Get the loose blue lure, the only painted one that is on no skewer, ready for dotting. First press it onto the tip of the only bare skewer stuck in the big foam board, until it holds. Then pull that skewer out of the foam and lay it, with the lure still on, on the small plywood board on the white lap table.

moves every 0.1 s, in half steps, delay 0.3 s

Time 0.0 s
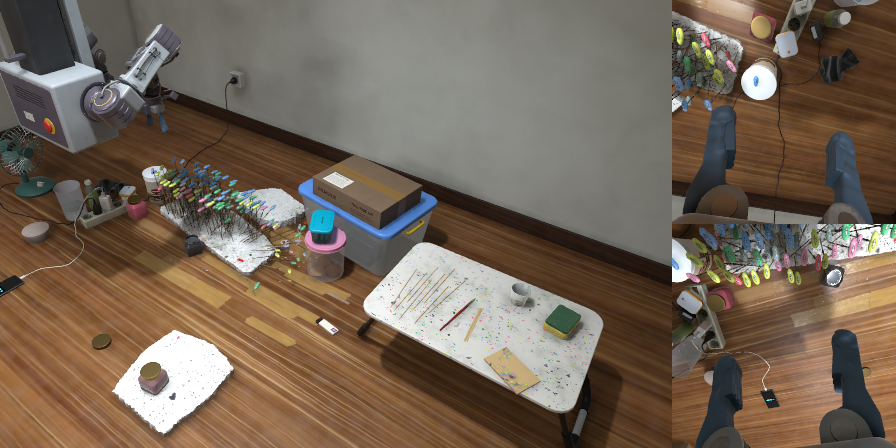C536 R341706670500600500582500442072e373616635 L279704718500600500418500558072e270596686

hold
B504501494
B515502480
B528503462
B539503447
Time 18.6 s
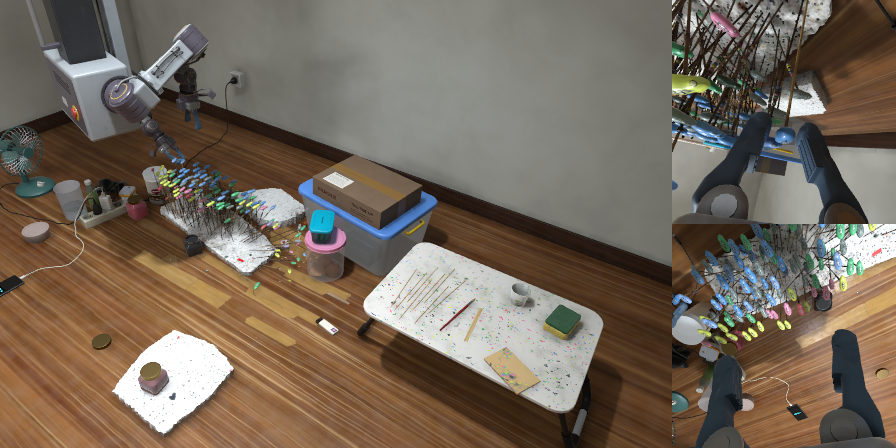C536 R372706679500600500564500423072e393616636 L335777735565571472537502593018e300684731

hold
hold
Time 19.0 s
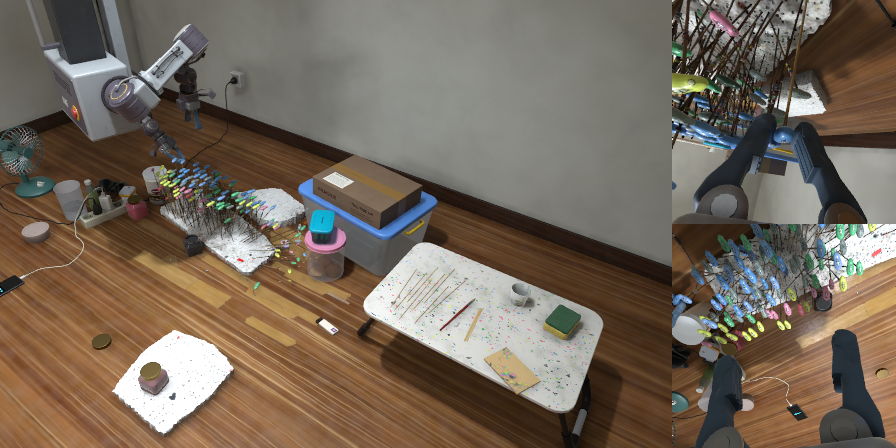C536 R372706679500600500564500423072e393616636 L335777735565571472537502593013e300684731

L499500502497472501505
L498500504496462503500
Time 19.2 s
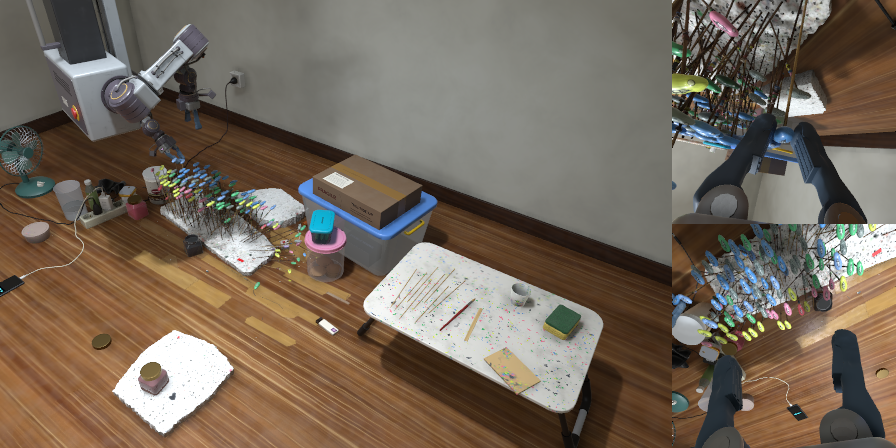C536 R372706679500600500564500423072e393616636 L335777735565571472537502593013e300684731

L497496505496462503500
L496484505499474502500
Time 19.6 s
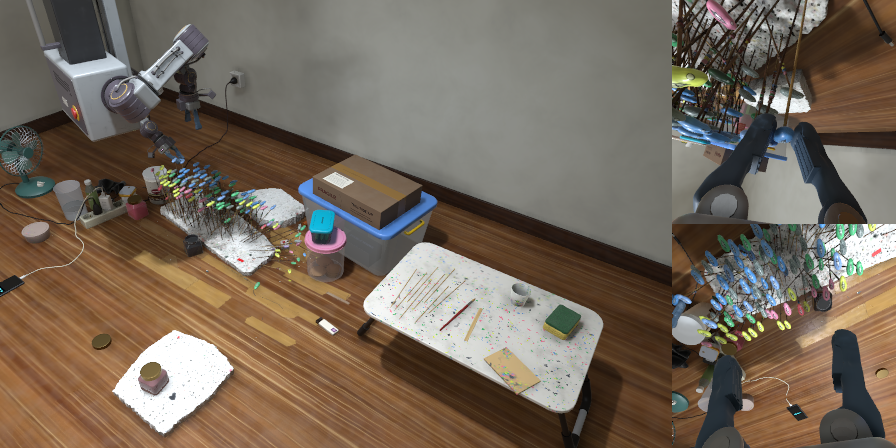C536 R372706679500600500564500423072e393616636 L335777735568571482522504598013e300683732

L498440504
L496428503
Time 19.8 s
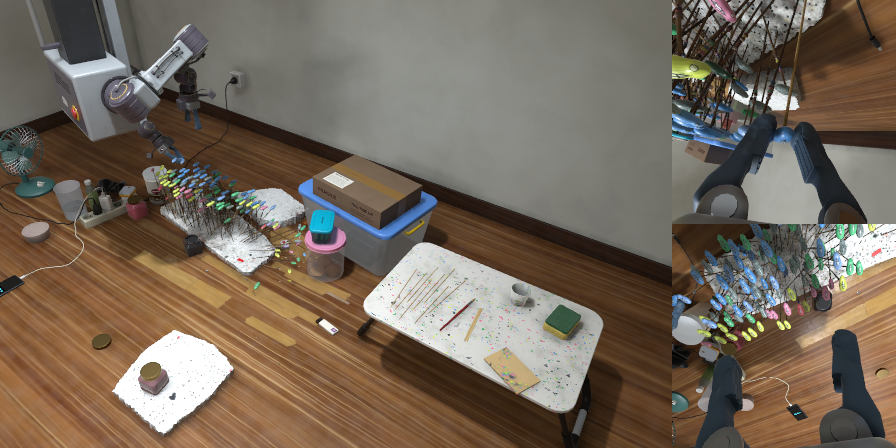C536 R372706679500600500564500423072e393616636 L335775735569571487514504599013e301680733

L496414503
L496396505
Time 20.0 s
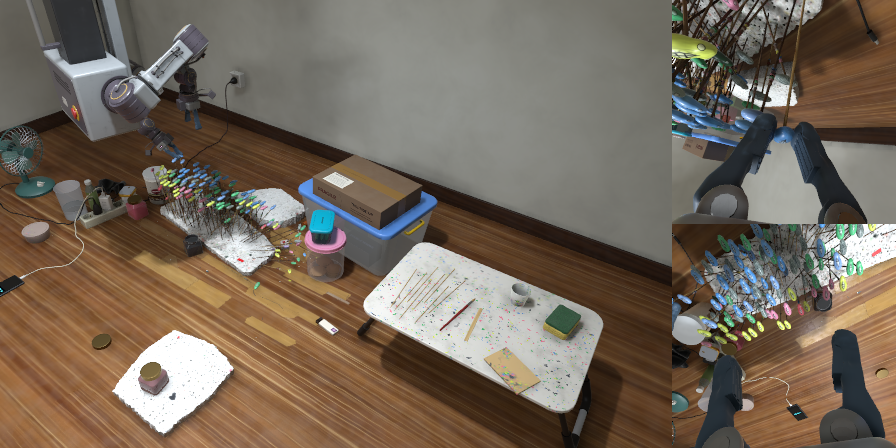C536 R372706679500600500564500423072e393616636 L334771736569571488513504599013e302677735

L494380508
L496370514
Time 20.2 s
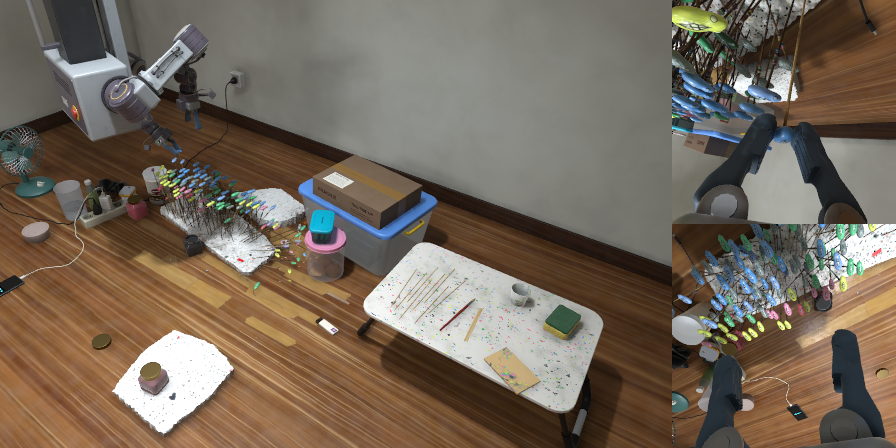C536 R372706679500600500564500423072e393616636 L334764736569572488513504599013e304671737

L495376520500502500500
L497408521509512504500
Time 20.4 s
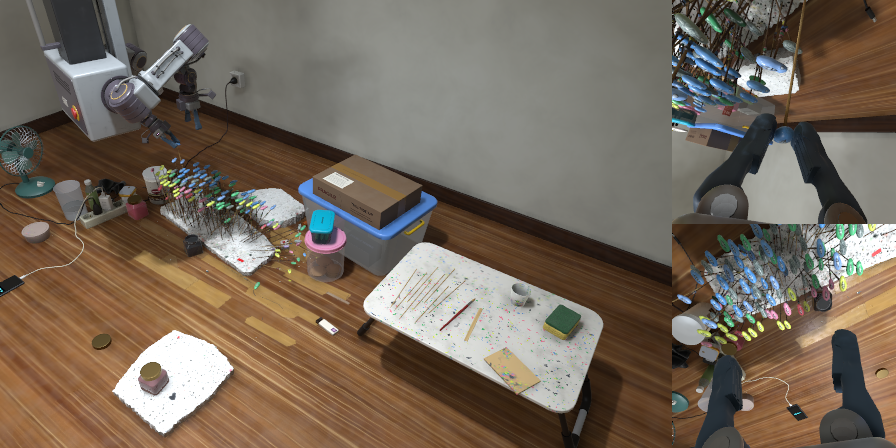C536 R372706679500600500564500423072e393616636 L333755736569572488513504599013e306663739

L498444519520522509500
L499472515527530513500
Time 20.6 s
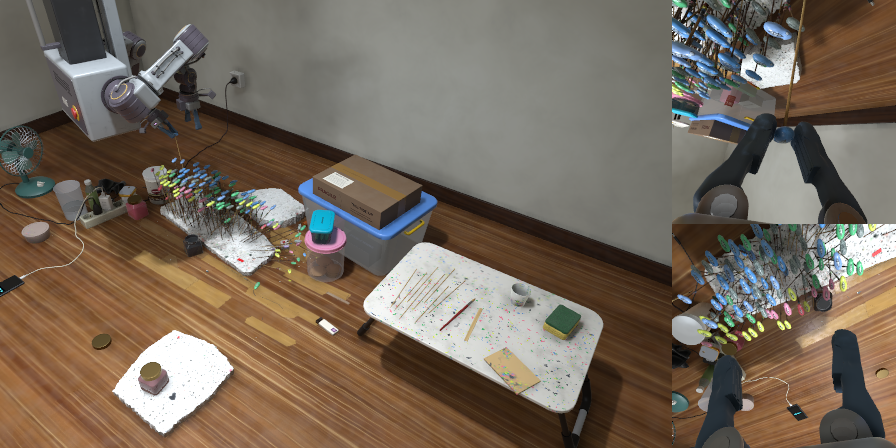C536 R372706679500600500564500423072e393616636 L333743738569572488513504599013e307652741

L499482515531532515500
L499486517531532515500
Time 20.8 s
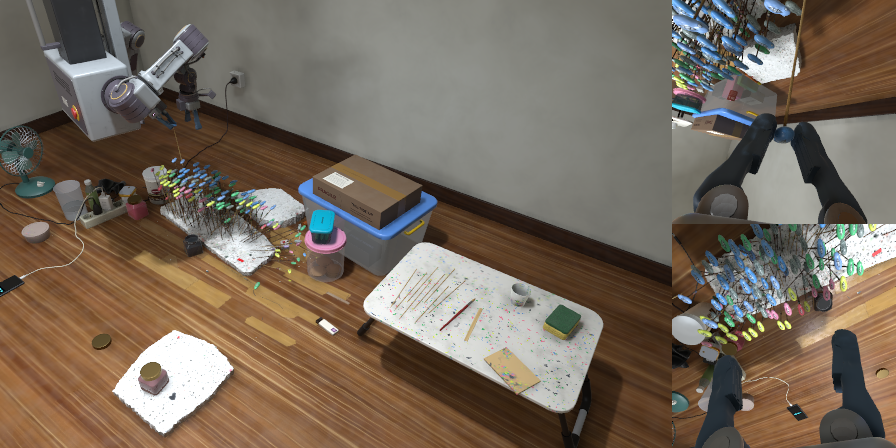C536 R372706679500600500564500423072e393616636 L332736740567573488516501599013e308643740

L499486522533532515500
L496488522533530515500
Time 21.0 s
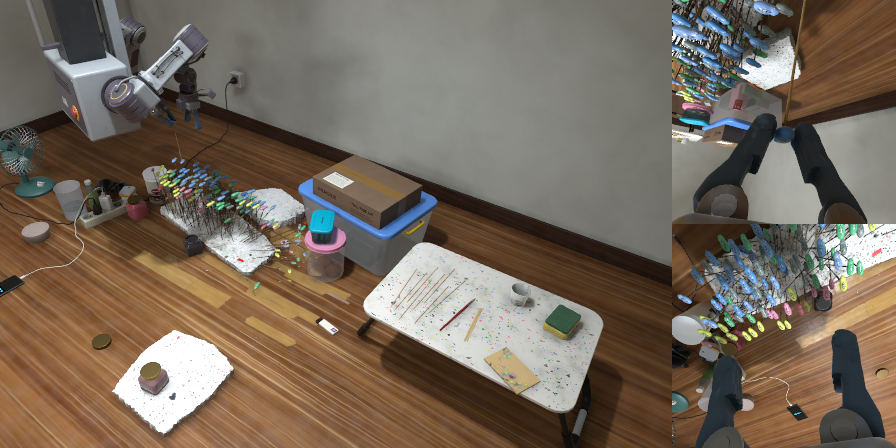C536 R372706679500600500564500423072e393616636 L332733741563577489526493596013e311638738

L498486523531530515500
L498488523530530516500
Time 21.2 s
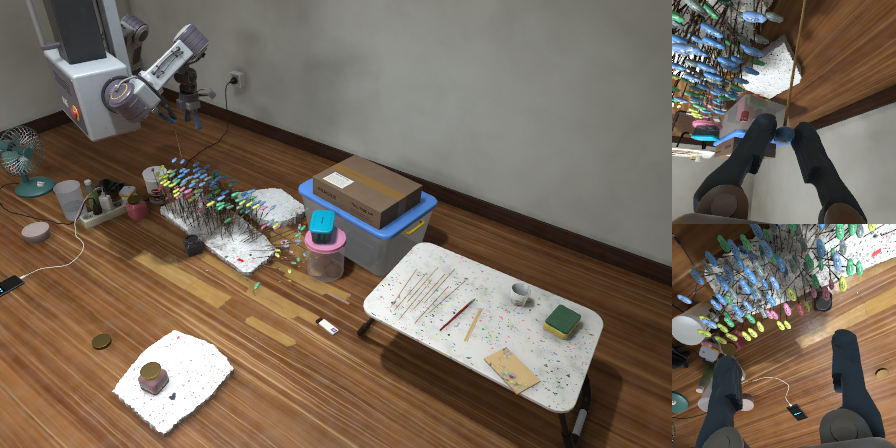C536 R372706679500600500564500423072e393616636 L332732743558581490535486592013e314635736

L500488524530532516500
L499488526533532515500
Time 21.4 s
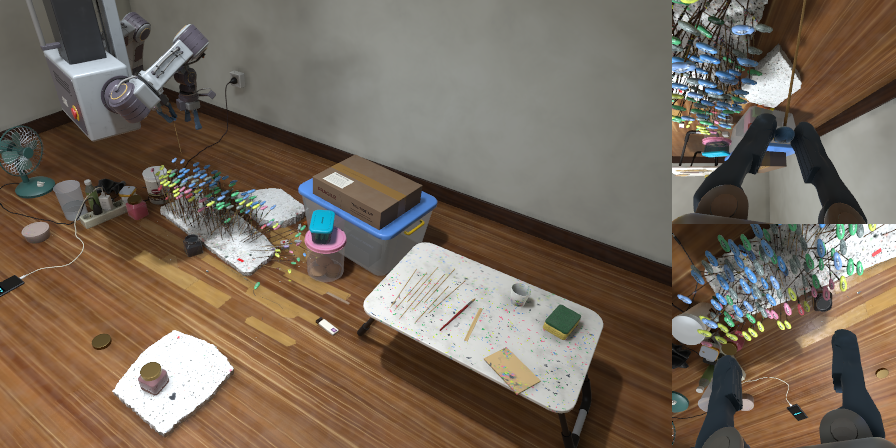C536 R372706679500600500564500423072e393616636 L332731745554584493545478587013e317633734

L499488526533530515500
L497486525531530515500
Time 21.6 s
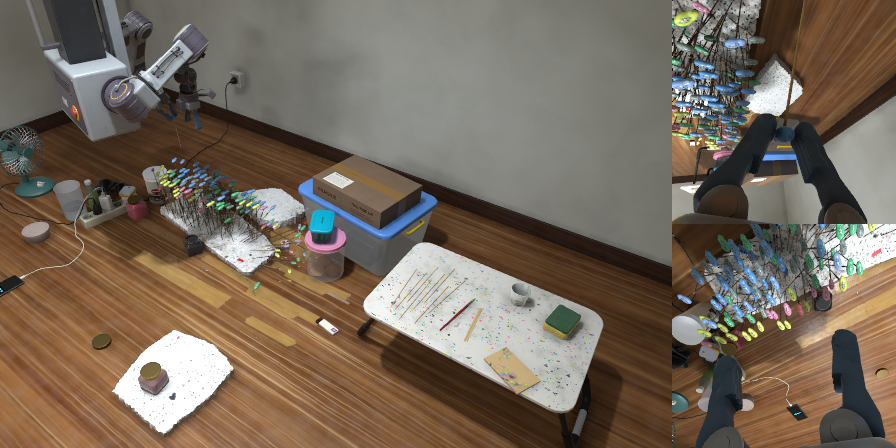C536 R372706679500600500564500423072e393616636 L332730747549587496554473580013e320631731

L497486525531530515500
L499486526531532515500
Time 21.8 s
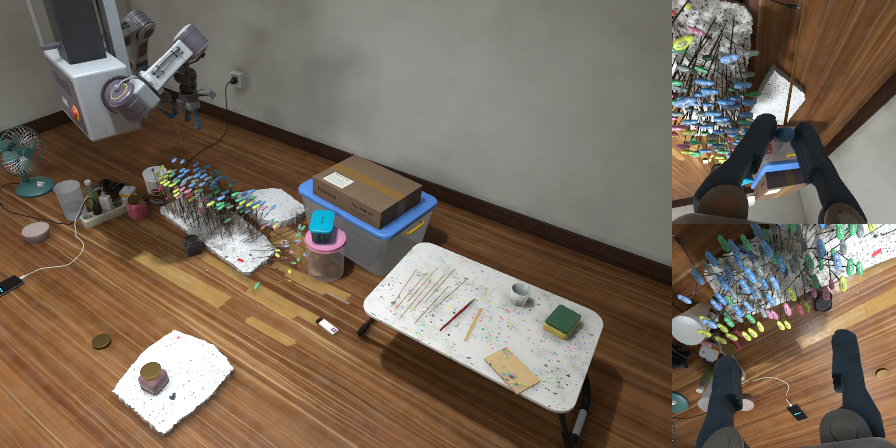C536 R372706679500600500564500423072e393616636 L332729749545589500563468571013e323630729

L499488526533532515500
L499488526531530515500
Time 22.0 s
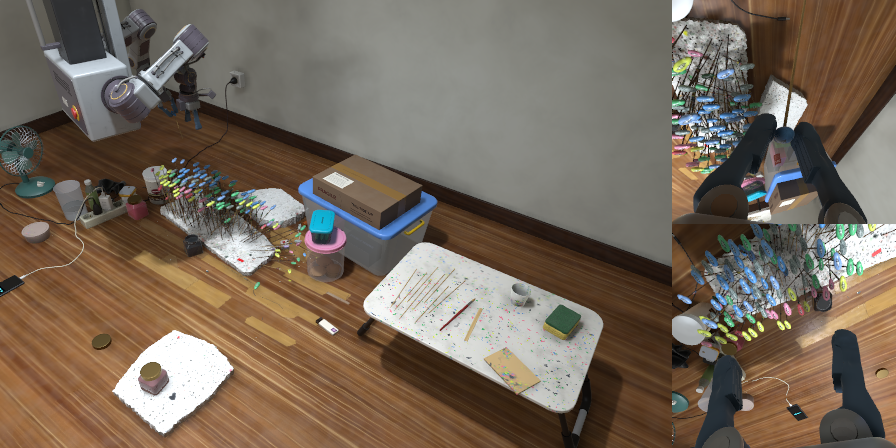C536 R372706679500600500564500423072e393616636 L331728751541591504570465562013e326628726

L497488525531530515500
L499486526531530515500
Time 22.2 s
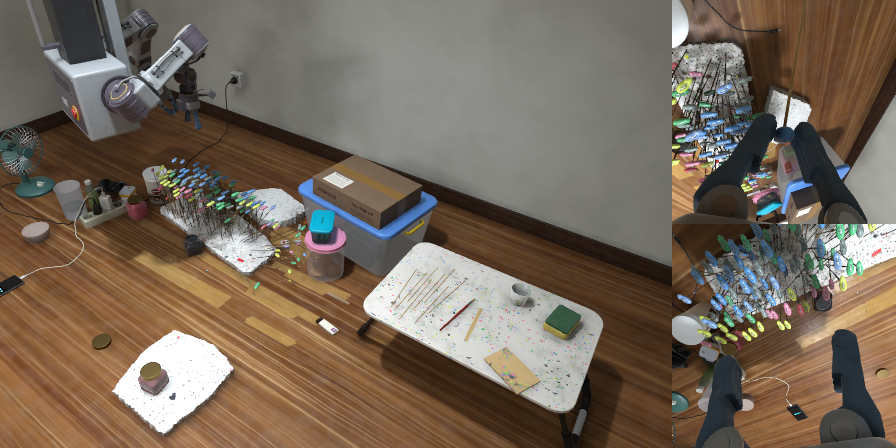C536 R372706679500600500564500423072e393616636 L331726754538592509577463551013e328628723

L499486526533530515500
L501486527533530515500
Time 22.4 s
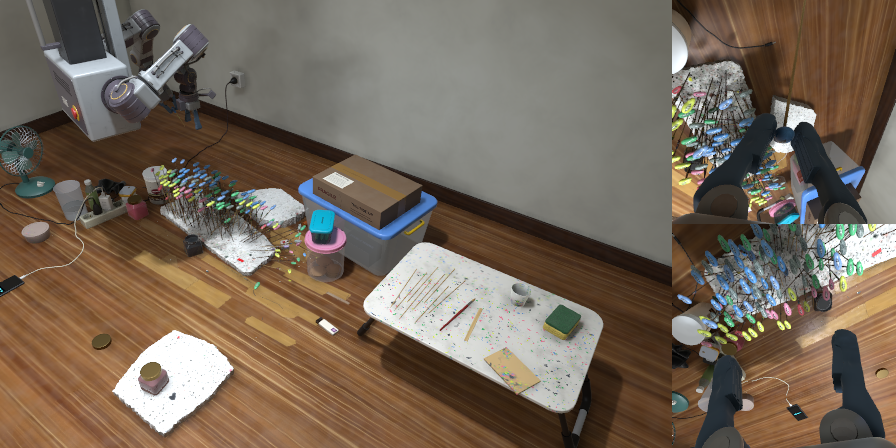C536 R372706679500600500564500423072e393616636 L331725756534593516585462537013e331627719

L499486526533530515500
L500486524531532515500
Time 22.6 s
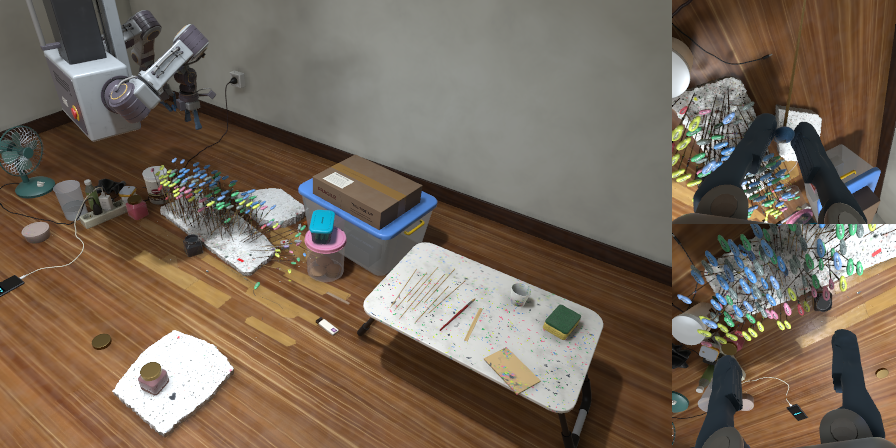C536 R372706679500600500564500423072e393616636 L331724759532592522589463525013e333627717

L499486526531532515500e507494486
L499486526531530515500e502490490
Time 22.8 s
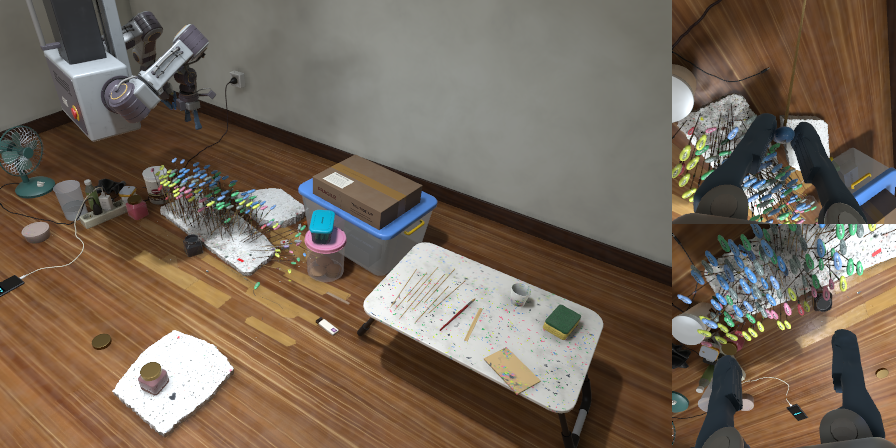C536 R372706679500600500564500423072e393616636 L331723760530592526592465516013e334627715

L499486526531530515500e495482496
L501484527531530515500e501490494
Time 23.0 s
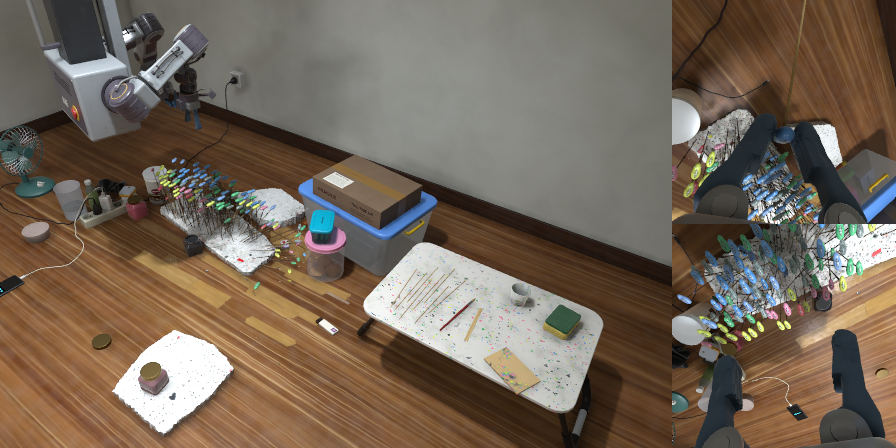C536 R372706679500600500564500423072e393616636 L331722763529590532595468504013e336628713

L501484527533530515500e508502488
L499484526533530515500e510506487
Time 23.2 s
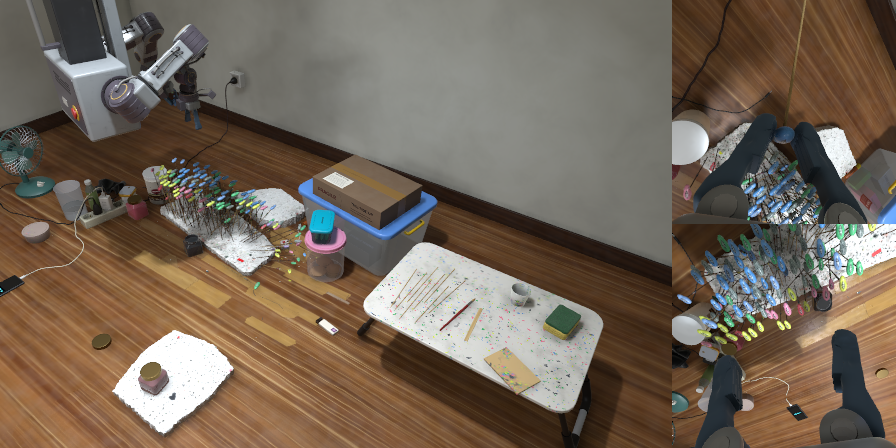C536 R372706679500600500564500423072e393616636 L331720765528588538596473492013e336627712

L500486524533530515500e512514488
L500484524531532515500e511514490
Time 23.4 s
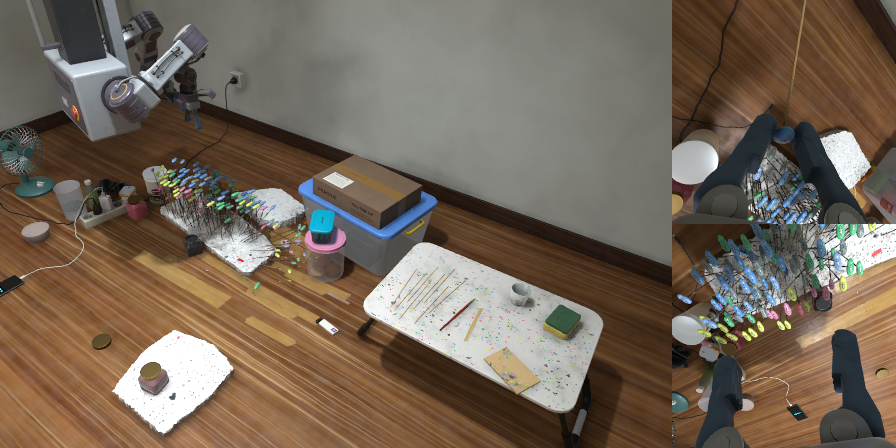C536 R372706679500600500564500423072e393616636 L331719767528586543596478481013e336626712

L501484525531532515500e511518492
L501486525529530514500
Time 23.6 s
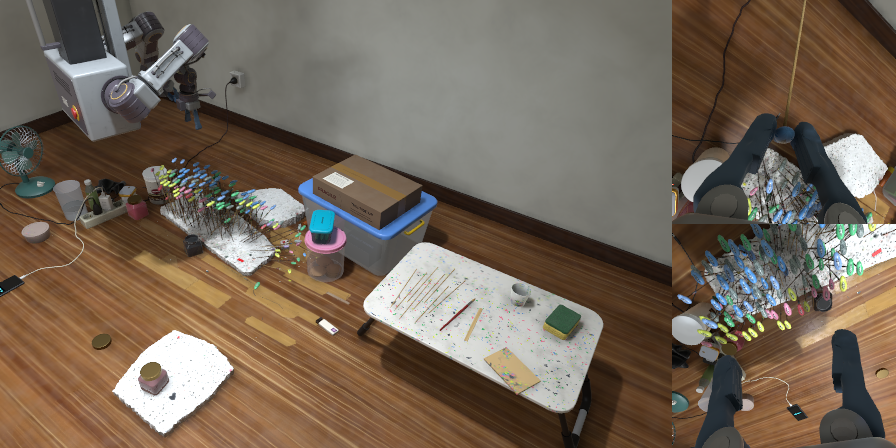C536 R372706679500600500564500423072e393616636 L331718770528582549594485470013e337626711

L501488522527526513500
L500490518522520510500
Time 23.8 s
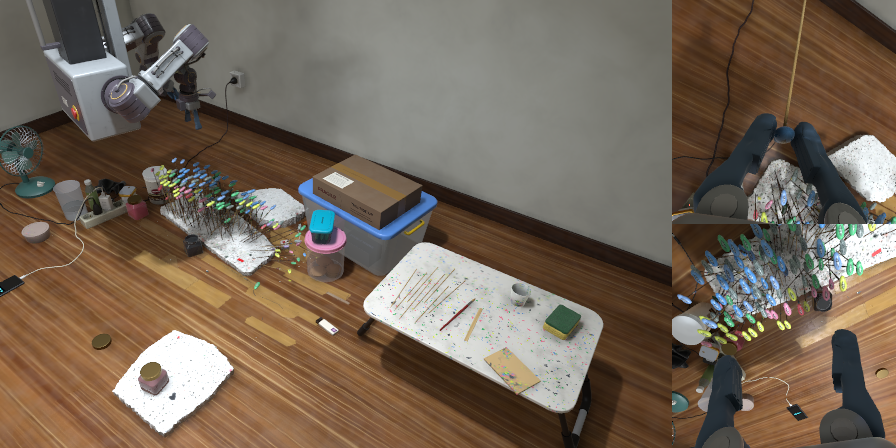C536 R372706679500600500564500423072e393616636 L331716772530579554591493460013e338627710

L499492511514514507500
hold
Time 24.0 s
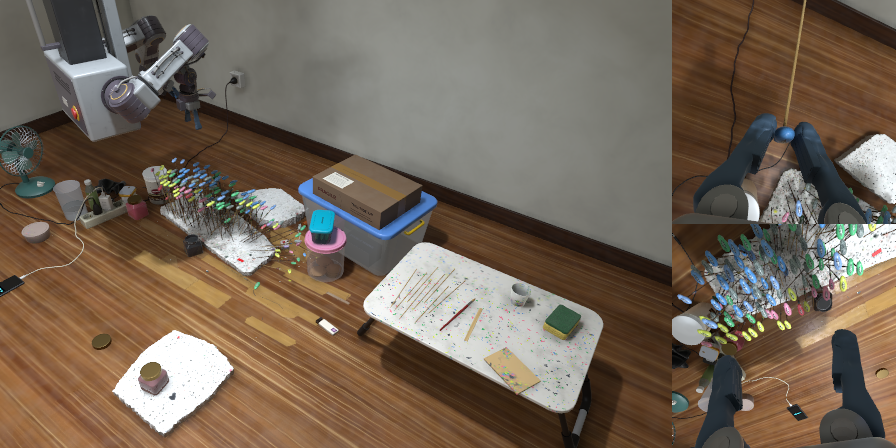C536 R372706679500600500564500423072e393616636 L331715774532575558587501451013e339629709

hold
hold
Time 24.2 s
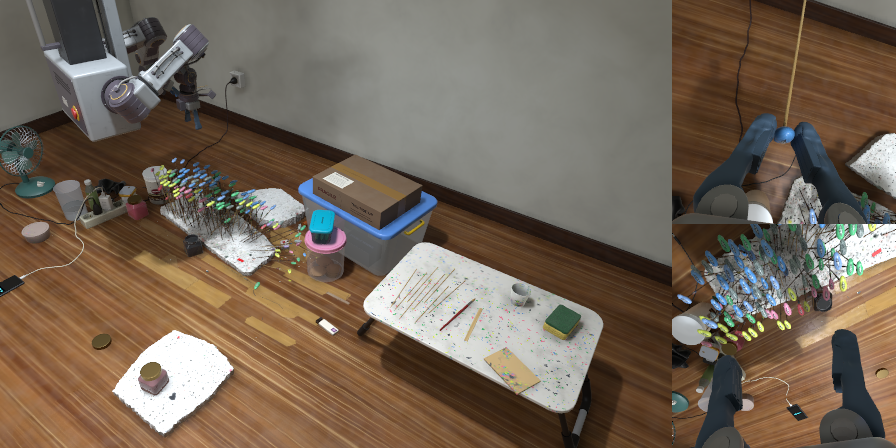C536 R372706679500600500564500423072e393616636 L331714776533572561584507446013e339630709

hold
B503496495
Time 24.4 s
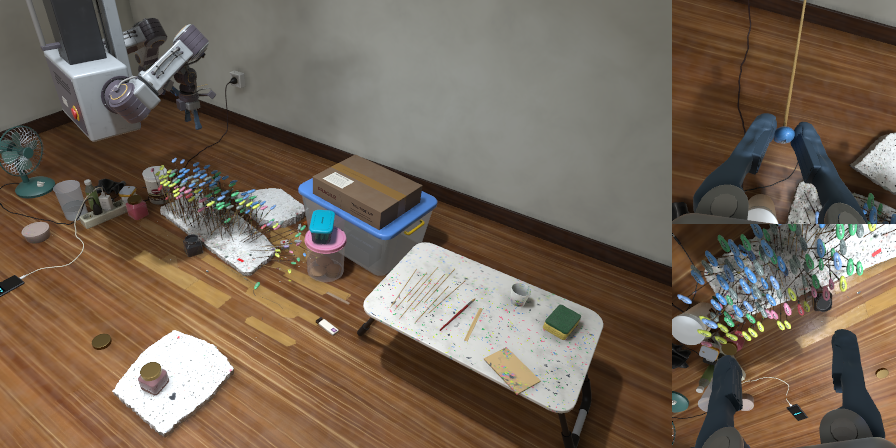C536 R372706679500600500564500423072e393616636 L331714776534572561583508445013e339631709

B507490485
B512483473
B517475463
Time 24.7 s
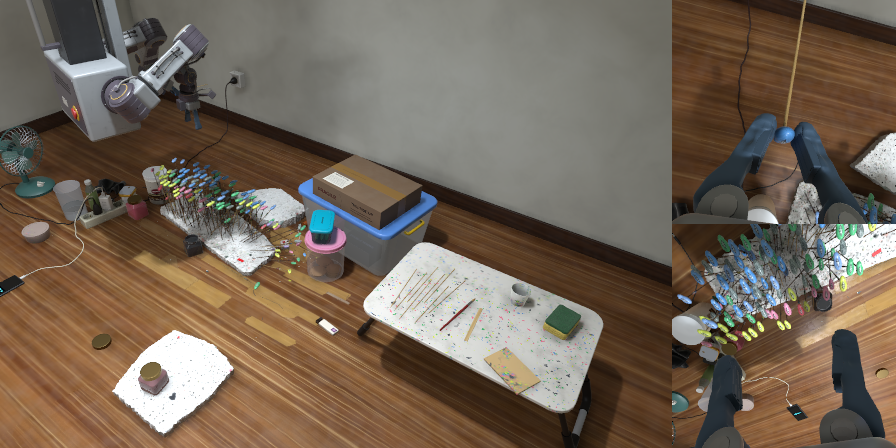C536 R372706679500600500564500423072e394616636 L331714776534572561583508444013e340631709

B522468453
B526462444
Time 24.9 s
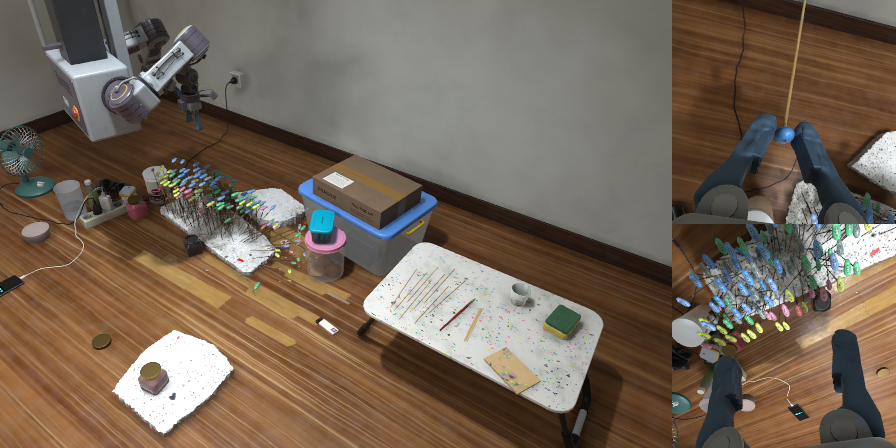C536 R377706676500600500561500421072e398616632 L340714774536572560581508441013e347631707

B528457436
B531453430
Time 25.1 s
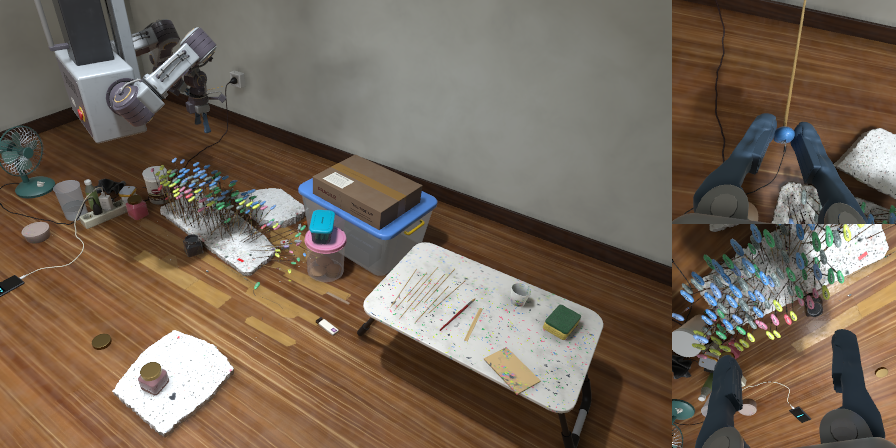C536 R385706671500600500557500418072e401616628 L352714771539572558578508438013e352631705

B533449425
B534446421
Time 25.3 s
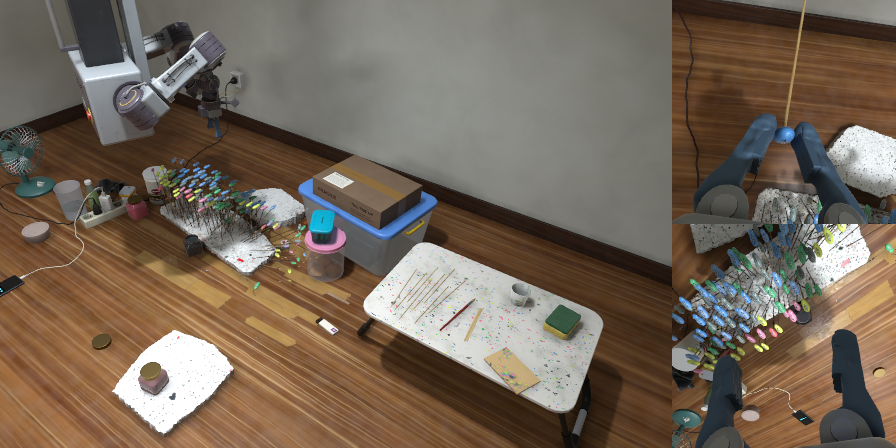C536 R402706659500600500547500412072e415616612 L381714762545572553570508429013e376631694

B535445419
L500502496 B535445419
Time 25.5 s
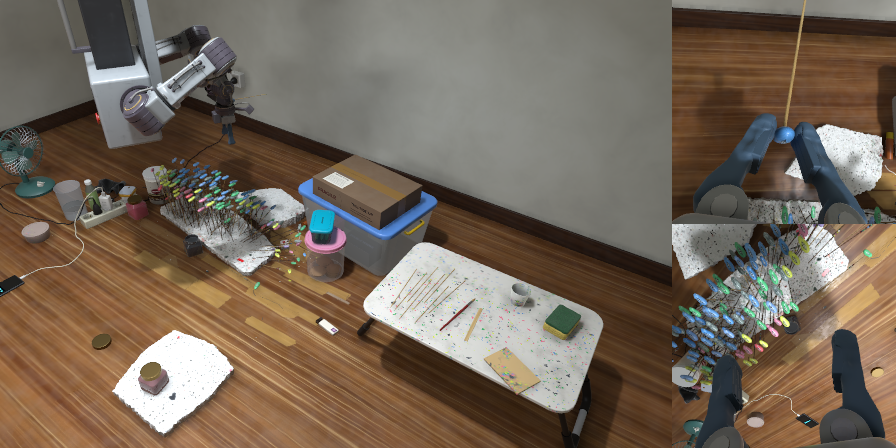C536 R413706649500600500540500408072e419616605 L400714753549572550564508424013e386631689

B535445420
B534446422
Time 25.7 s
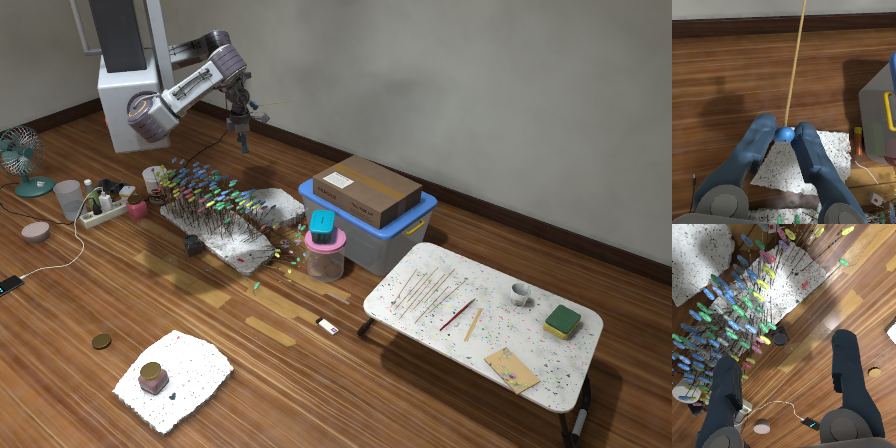C536 R428706632500600500529500404072e429616589 L428714738555572543555508417013e405631676

B532450426
B530454432
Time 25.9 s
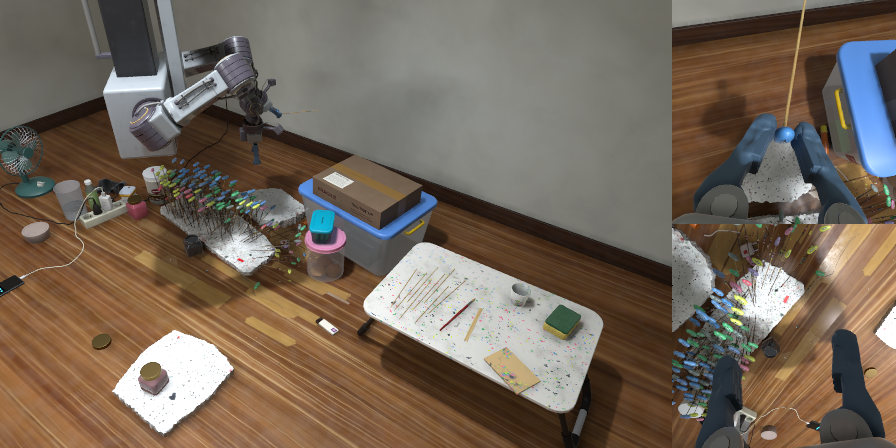C536 R444706609500600500514500401072e439616562 L459714714561572535542508410013e431631652

B527459438
B524464446
